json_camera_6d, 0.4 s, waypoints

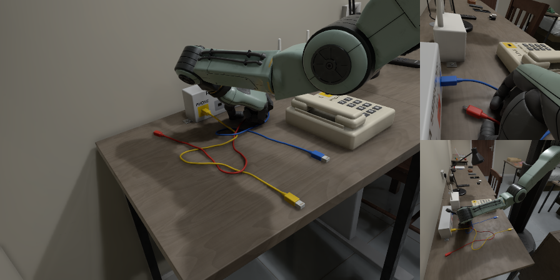R 113 -64 890, 13 58 81, 99 -8 -10, 13, tips 23 34 129, 23 78 131, 8 53 89, -13 48 79. Base. Camera 1172, -11 -85 -51
{"arm": {"position": [0.113, -0.064, 0.890], "rotation": [-0.012, -0.813, 0.582, 0.992, -0.083, -0.095], "gripper": 0.013, "thumb": [0.023, 0.034, 0.129], "index": [0.023, 0.078, 0.131], "middle": [0.008, 0.053, 0.089], "ring": [-0.013, 0.048, 0.079]}, "base": [0.000, 0.000, 0.000]}

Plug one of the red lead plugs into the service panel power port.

{"arm": {"position": [0.113, -0.069, 0.896], "rotation": [-0.021, -0.823, 0.568, 0.993, -0.084, -0.085], "gripper": 0.010, "thumb": [0.023, 0.036, 0.128], "index": [0.024, 0.075, 0.129], "middle": [0.008, 0.053, 0.086], "ring": [-0.013, 0.049, 0.077]}, "base": [0.000, 0.000, 0.001]}
